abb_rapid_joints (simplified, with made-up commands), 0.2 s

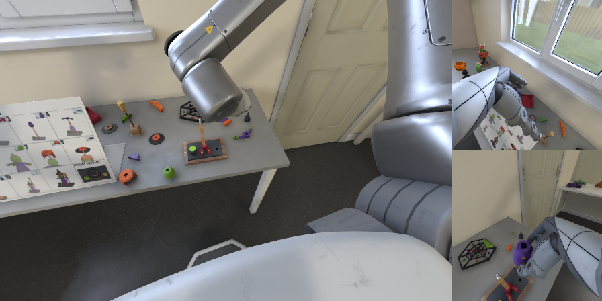R joints 122 47 -107 130 -104 89 9, 506 -133 228, 52 20 -83, 30 -95 -4, 32, tips 13 15 134, 17 77 136, 7 49 68, -11 46 60. L joints 68 88 -21 107 -106 88 -77, 600 352 473, 54 -46 -71, -61 -79 5, 104, tips 9 10 133, 25 -112 135, 6 -113 135, -11 -113 131. Torso joints 622. Base. Camera 125 -21 552, 57 -19 -80, -31 -95 0
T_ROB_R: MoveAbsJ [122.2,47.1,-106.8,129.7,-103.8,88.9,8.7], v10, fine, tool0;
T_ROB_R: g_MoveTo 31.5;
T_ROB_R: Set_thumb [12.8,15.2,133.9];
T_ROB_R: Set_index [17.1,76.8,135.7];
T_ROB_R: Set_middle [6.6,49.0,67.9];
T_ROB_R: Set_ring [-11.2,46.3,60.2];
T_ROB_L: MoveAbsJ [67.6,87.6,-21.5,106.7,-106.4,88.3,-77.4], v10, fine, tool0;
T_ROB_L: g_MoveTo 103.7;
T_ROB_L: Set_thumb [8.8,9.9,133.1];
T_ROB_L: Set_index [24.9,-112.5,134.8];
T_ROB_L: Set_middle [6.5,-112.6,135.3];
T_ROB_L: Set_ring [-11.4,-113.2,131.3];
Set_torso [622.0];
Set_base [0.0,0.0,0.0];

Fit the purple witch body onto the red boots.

T_ROB_R: MoveAbsJ [122.5,50.0,-106.3,131.6,-109.2,84.6,0.8], v80, fine, tool0;
T_ROB_R: g_MoveTo 16.4;
T_ROB_R: Set_thumb [14.2,36.6,130.6];
T_ROB_R: Set_index [18.7,56.6,130.3];
T_ROB_R: Set_middle [6.6,49.1,67.9];
T_ROB_R: Set_ring [-11.1,45.8,60.4];
T_ROB_L: MoveAbsJ [67.5,87.7,-21.5,106.8,-106.4,88.3,-77.4], v10, fine, tool0;
